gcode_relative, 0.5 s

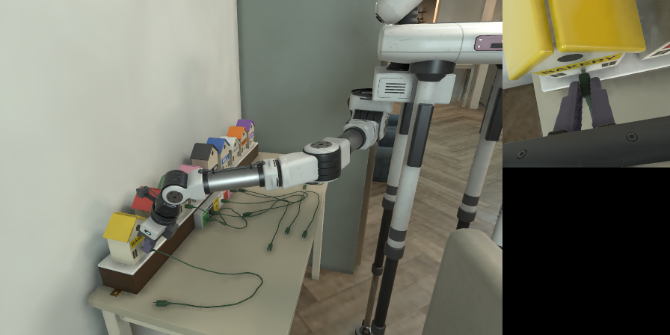R 767 526 115, 49 1 -87, 1 -100 0, 12. Base. Camera 258 1086 642, 32 -86 -40, -94 -34 -3

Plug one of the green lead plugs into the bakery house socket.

G91 G1 X9.7 Y0.2 Z-0.5 A0.0 B0.0 C0.0 S0.0
